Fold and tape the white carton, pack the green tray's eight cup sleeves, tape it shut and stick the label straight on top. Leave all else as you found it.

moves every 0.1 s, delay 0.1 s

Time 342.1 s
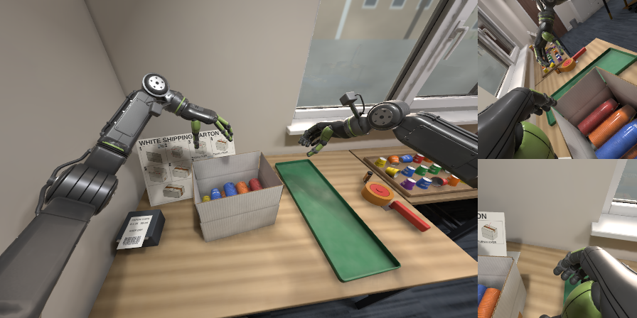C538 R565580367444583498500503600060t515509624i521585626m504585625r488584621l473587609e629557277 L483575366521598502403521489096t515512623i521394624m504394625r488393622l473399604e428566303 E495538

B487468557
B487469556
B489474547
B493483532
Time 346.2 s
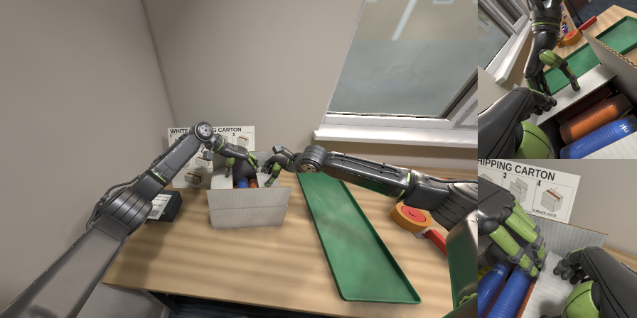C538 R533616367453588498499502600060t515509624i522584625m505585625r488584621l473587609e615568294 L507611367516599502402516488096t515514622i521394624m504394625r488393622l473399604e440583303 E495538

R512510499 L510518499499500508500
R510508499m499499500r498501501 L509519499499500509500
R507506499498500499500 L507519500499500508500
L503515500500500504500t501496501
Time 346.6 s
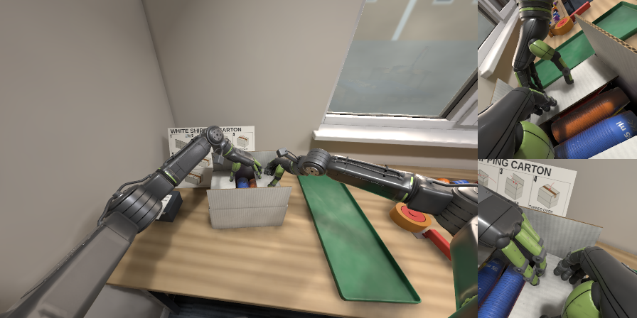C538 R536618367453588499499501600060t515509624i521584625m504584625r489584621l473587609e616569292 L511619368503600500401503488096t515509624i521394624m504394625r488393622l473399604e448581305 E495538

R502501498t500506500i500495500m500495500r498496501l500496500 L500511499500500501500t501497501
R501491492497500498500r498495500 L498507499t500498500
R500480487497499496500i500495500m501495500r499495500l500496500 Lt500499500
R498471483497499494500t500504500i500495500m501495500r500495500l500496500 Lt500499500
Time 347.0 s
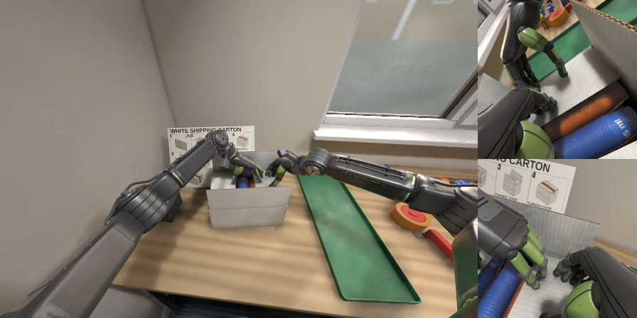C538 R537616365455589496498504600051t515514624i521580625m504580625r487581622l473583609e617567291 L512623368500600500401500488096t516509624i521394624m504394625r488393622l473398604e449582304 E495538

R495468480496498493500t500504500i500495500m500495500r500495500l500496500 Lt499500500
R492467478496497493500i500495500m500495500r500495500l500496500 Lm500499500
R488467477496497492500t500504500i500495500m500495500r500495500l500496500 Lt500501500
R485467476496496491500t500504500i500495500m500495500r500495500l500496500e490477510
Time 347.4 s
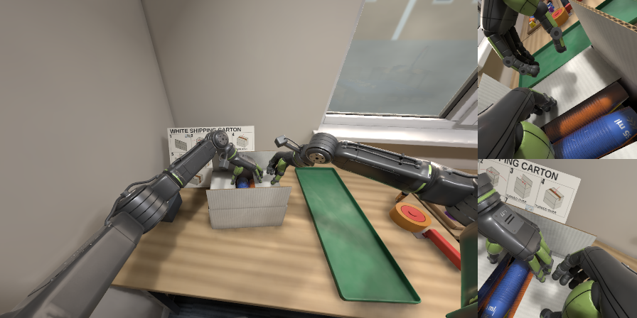C538 R535603356464593490496509600041t515518624i521574625m504574625r487575622l473578609e616559293 L512623368500600500401500488096t515510624i521394624m504394625r488393622l473398604e448582304 E495538

R481470474497495490500t500504500i500495500m500495500r500495500l500496500 Lt500501499m500498500
R478475472497494488500t500504500i500495500m500495500r500495500l500496500 Lt500502499
R476482471498493487500t500504500i500495500m500495500r500495500l500496500
R476491471499493488500t499504500i500495500m500495500r500495500l500496500
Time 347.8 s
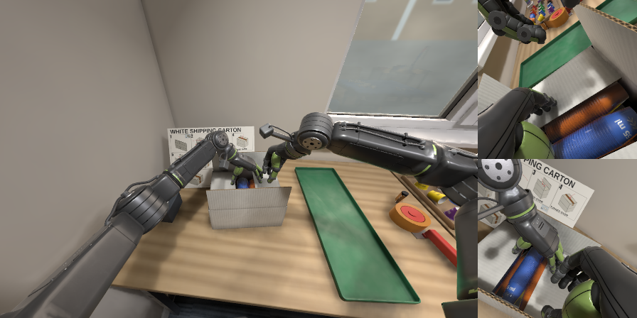C538 R527592344481597484490515598030t516522624i521567625m504567625r487569622l473573609e608550300 L512623368501600500401501488096t515510623i521394624m504394625r488393622l472398604e449582304 E495538

R478501471500493488500t499504500i500495500m500495500r500495500l500496500 Lt500502499m500498500
R482509472502493489500t500504500i500495500m500495500r500495500l500495500
R487514475503493491500t500504500i500495500m500494500r500495500l500495500 Lt500501499
R494516483501496495500t500505500i500495500m500494500r500495500l500495500e491501505 Lm500497500
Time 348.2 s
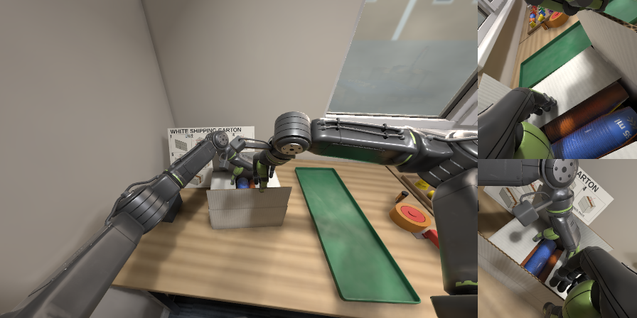C538 R520593333498599484484516597020t515527624i521562625m504562626r487563622l473568609e601547304 L512623368501600500401501488096t515511623i521394624m504394625r488393622l472398603e449582304 E495538

R499515492t500505500i500495500m500494500r500495500l500495500e499503501 Lt500499500
R501510501t500505500i500495500m500494500r500495500l500494500 Lt500497501
R501510506t500505500i500495500m500497501r500494500l500494500
R501512513t500505500i500494500r500495500l500494500 Lm500499500
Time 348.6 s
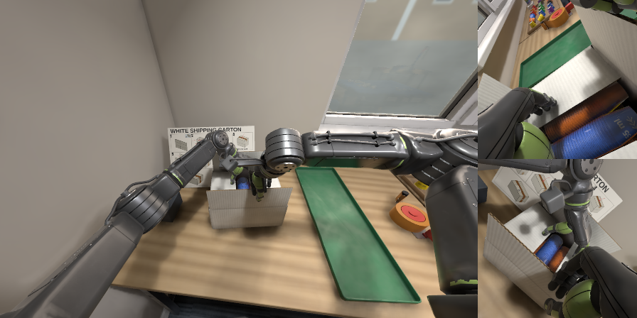C538 R519597331503599486481514597004t515533624i521555626m504549623r487555621l473561610e599547306 L512623368500600500401501487096t515510623i521394624m504392625r488393622l472398603e449582305 E495538

R501514519t500505500i500496500l500494500
R501517522t500505500r500501501l500495500 Lt501498500
R501522522t500506500m499507504 Lm500501500
R503528521498500500500t500507499
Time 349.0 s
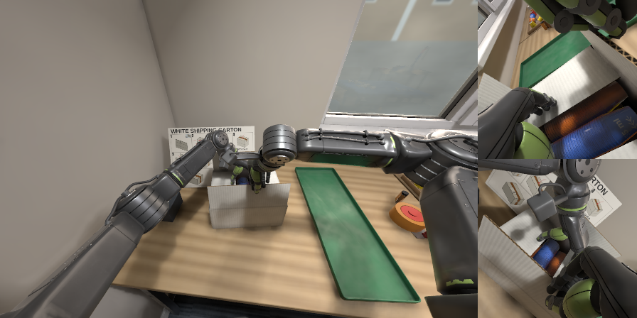C538 R518598339503599487481513597000t515536625i521551626m505543621r488548620l473554610e597549307 L512623368500600500401501487096t515510623i521394624m504392625r488393622l472398603e449582305 E495538

R505532518499499500500t500506498i500497499m499506504 Lt501499501
R508531517502497501500i500498499 Lt501499501
R509518520507495503500 Lm500501500
R516518515508493503500t500505498i500497499m500503501 Lt501498500m500501500
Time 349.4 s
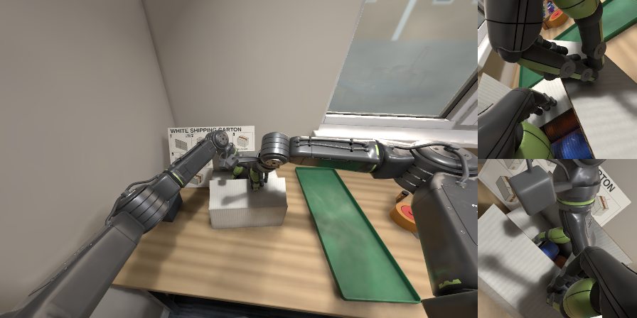C538 R520609348503600490477510597000t515540624i521550626m504546623r488550621l473553610e598556307 L512623368501600500401501488096t515509623i521394624m503393625r488393622l472397603e449582304 E495538

R522520509509492503500e526513484
R525521505509491503500e529513479 Lm501502501
R524520502508491503500e528513479 Lt502498501e500502499
R519517500506494503500 Lm501503501
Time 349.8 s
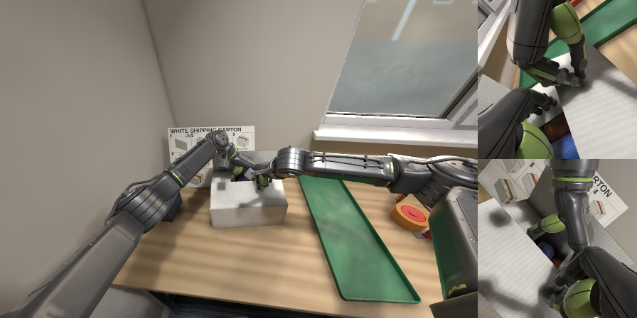C538 R528616353499600504465496593000t515539624i521549625m504549624r488551621l473553610e610561299 L512622368501600500401501488096t515509623i521394624m503392625r488393622l472397603e449582304 E495538

R514513499505497502500i499499499
R508511498t500506499i499497499 L498502498
R503509499t500509497i499493497m500498499 Lt501499500
Rt500509497 Lm501503501
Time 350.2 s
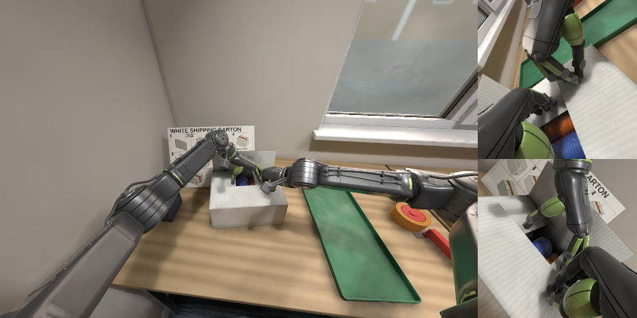C538 R532620353495599510461489591000t516543623i521553626m504549625r488551621l473553610e613563296 L512622368501600500401501488096t515509623i521394624m504393625r488393622l472397603e449582305 E495538

hold
Ri499492497
hold
Lm501502500
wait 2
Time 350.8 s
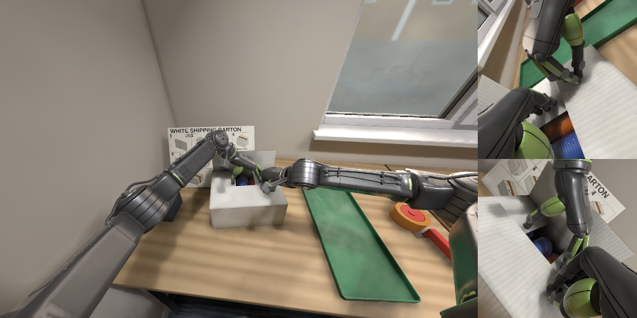C538 R532620353495599510461489591000t516544623i521552626m504549624r488551621l473553610e613563296 L512622368501600500401501488096t516509623i521394624m504394625r488393622l472397603e449582305 E495538

Lt502499500
hold
Lm501501500
hold
hold
Lm500501501
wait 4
Lt501499500m499500500
hold
hold
Lt500499501
hold
hold
Lm500499500
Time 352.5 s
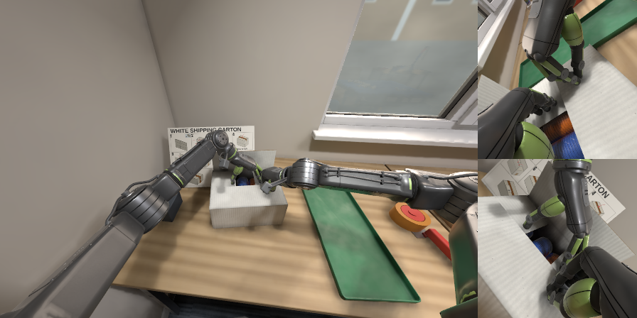C538 R532620353495599510461489591000t516544623i521552626m504549624r488551621l473553610e613563296 L512622368501600500401501488096t516509623i521394624m504394625r488393622l472397603e449582305 E495538

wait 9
Lm500498500
hold
hold
hold
hold
hold
hold
hold
L498492500t499485502i500509501m500509500r500509500l500508504
L498480500t499484501i500512501m500512500r500512500l500510505
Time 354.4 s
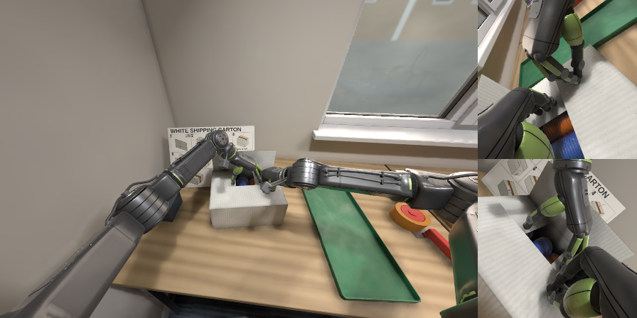C538 R532620353495599510461489591000t516544623i521552626m504549624r488551621l473553610e613563296 L512622368500600500401500488096t516508623i521394624m504394625r488394622l472397603e449582305 E495538

L498467500i500514501m500512500r500511499l500510505
L498458500501498500500t500490500i500512500m500512500r500511500l500512503
L497459500504489497500i500512500m500512500r500512500l500511501e479491501
L495466499506479494500t500495500i500509500m500512500r500512500l500506500e466502497
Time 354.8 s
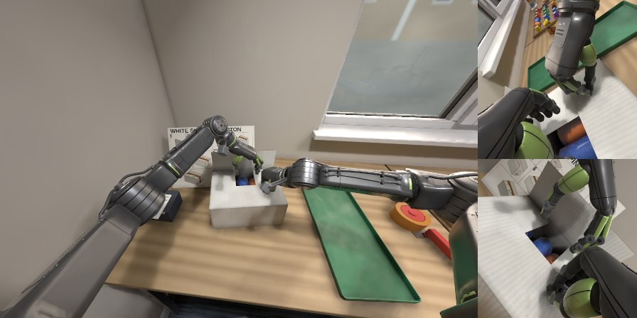C538 R532620353495599510460489591000t516544623i521552626m504549624r488551621l473553610e613563296 L511607368501600502401501484064t515490625i521413626m504410625r488410622l473413609e448577306 E495538

L492471500507475492500t500490499i500501500m500499500r500504500l500498500
L491473502508475492500t502475495i500508499m500501499r500501500l500498500
L490475505509474492500t500496500i500505500m500503500r500501500l500502500
L489478507509474492500t500509501i500501500r500502500l500503500
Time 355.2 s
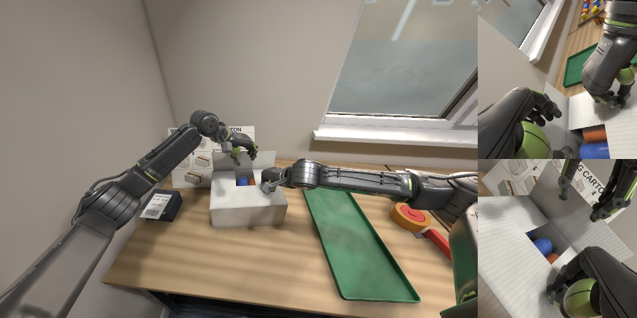C538 R532620353495599510461489591000t516544623i521552626m504549624r488551621l473553610e614563296 L508593370510598518418518446037t516472623i521423625m504416625r488417622l473416609e431579303 E495538

L487482510509475492500t499515502
L485486512509475491500
L484492514509476491500
L483498515510476491500
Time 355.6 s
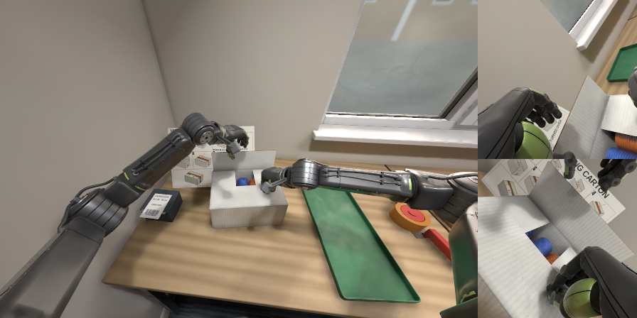C538 R532620353495599510461489591000t516544623i521552626m504549624r488551621l473553610e613563296 L502587376512592536446537424052t515486625i521420625m504419625r488419622l473417609e426583301 E495538

L483506516510477491500
L483512516510478491500
L485519515509480491500
L488523513508483492500
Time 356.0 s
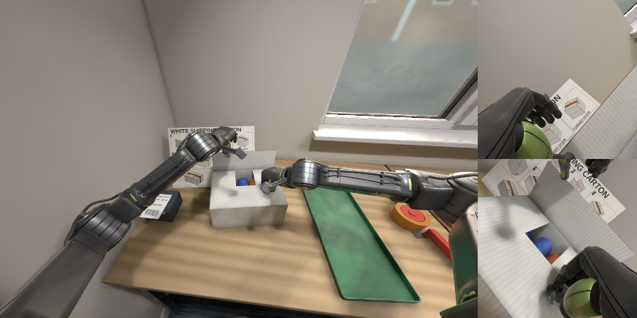C538 R532620353495599510461489591000t516544623i521552626m504549624r488551621l473553610e613563296 L495592383510584553479554418052t515486624i521420625m504420625r488419622l473417609e427594297 E495538

L493524508505490496500
L498522503
L500518500500500500500
L500515498
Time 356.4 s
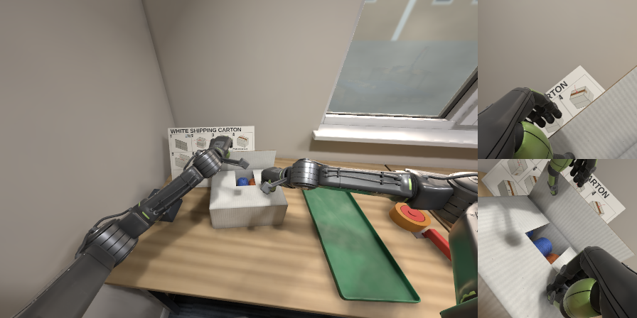C538 R532620353495599510461489591000t516544623i521552626m504549624r488551621l473553610e613563296 L493600386508582557488558419052t515486624i521420625m504420625r488419622l473417609e429601294 E495538

L500510488499500500500
L501506478498500500500e493506493
L501507475497500501500
L501511476497500501500
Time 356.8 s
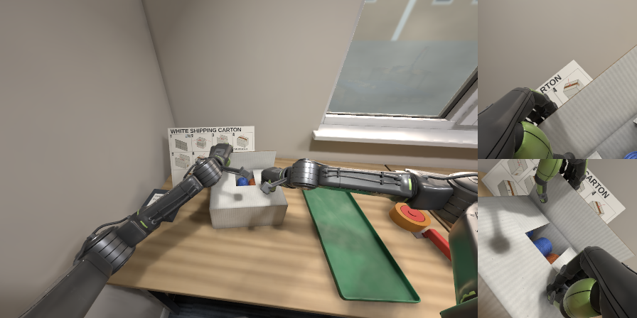C538 R532620353495599510461489591000t516544623i521552626m504549624r488551621l473553610e613563296 L494605378508583555488556418053t515486624i521417625m504420625r488419622l473417609e427605290 E495538

L502516476496500501500i500503500
L503519477495500501500i500506500
L504516478490500501500i500507500
L505512479485501502500i500509500m500504499
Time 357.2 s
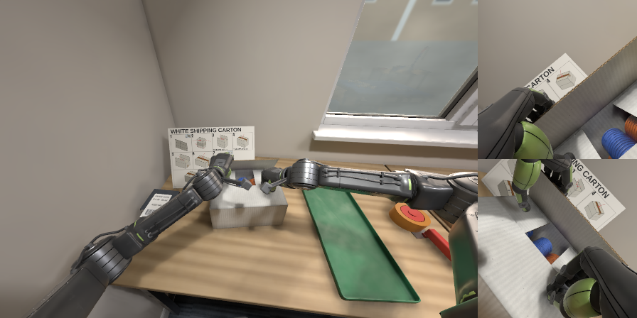C538 R532620353495599510461489591000t516544623i521552626m504549624r488551621l473553610e613563296 L494611370507586551488551415056t515487625i521414625m504417626r488419622l473417609e426608287 E495538

L505511480482501503500i500510500
L504512482481501503500i501510500m500505499
L503513485481501503500i501510500e507491510
L502515489481501503500i501509500m500505500
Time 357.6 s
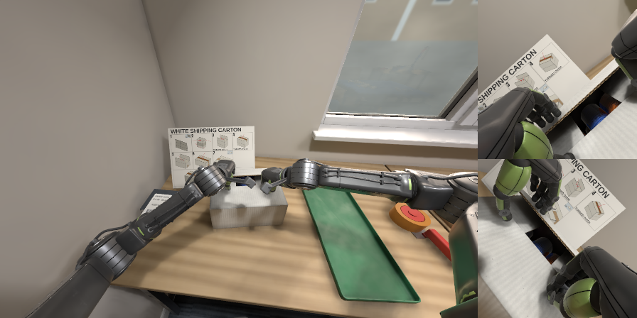C538 R532620353495599510461489591000t516544623i521552626m504549624r488551621l473553610e613563296 L496615361505596528487528405054t515487625i521418626m504418625r488419622l473417609e428607289 E495538

L501514493482501503500i500508499m501505500
L501512498484501503500t500503500i500504499m501501500r500497500l500497500
L501509502486500502500i500501499m501498500
L502508503488500502500t500507500i500497500m500496500r500496500l500496500
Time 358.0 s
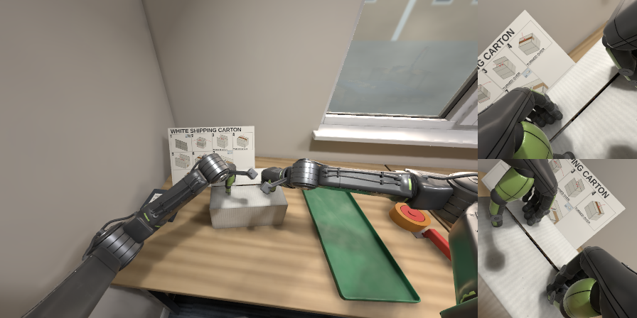C538 R532620353495599510461489591000t516544623i521552626m504549624r488551621l473553610e613563296 L496620359501600505486505401048t515485624i521423625m504421625r488417622l472415609e432603293 E495538

L502508502t500508500i500494500m500494500
L501509500497501501500i500492501m500492501
Lt500501500i500490501m500492501
Li500489501m500492501
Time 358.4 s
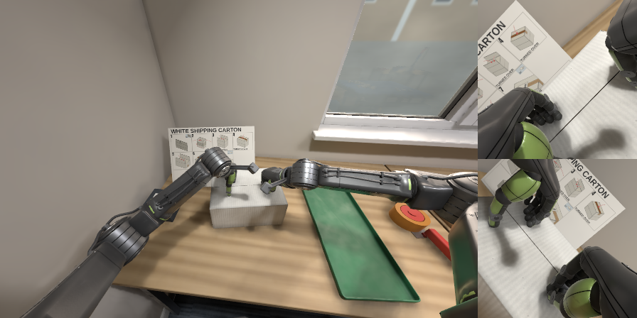C538 R532620354496599510461489591000t516544623i521552626m504549624r488551621l473553610e614563297 L497620360500600498485498401057t515493624i520423624m504419624r488415622l472412609e435601296 E495538

L500510501i501488501m500492501
Li501486501m500493502
Rt500507498i499493497m500499500r500501501l499501500 Li502485501
R502505501t499487504i500513502m499519504r498520504l496513502 L500510501499500500500i502484501m500494502
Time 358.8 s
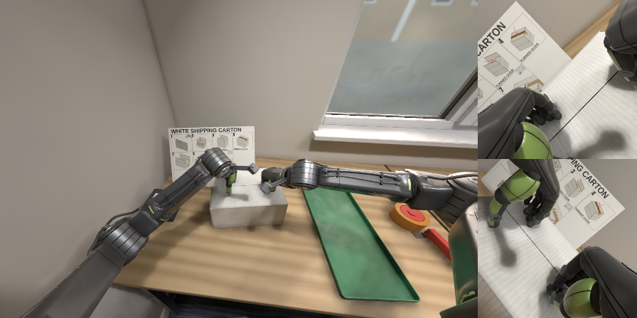C538 R532620354496599510461489591000t516544623i521553626m504549624r488551622l473553610e614563297 L497620360500600499485499401060t515492624i520420625m504415625r488414622l472412609e435601296 E495538

R502501502t499452501i502544499m498552500r498554499l493545496 L500511501501500500500i502484500
R502491502t501427490i502570486m498572488r498566489l498564479 L500511501500500500500i501486499
R506484501499502500500t500430484i499558482m501553486r501553482l501551476 Li500494499
R524479504500509500500t497456480i498532484r502527486 L499510500t501491500i499503500m500500501
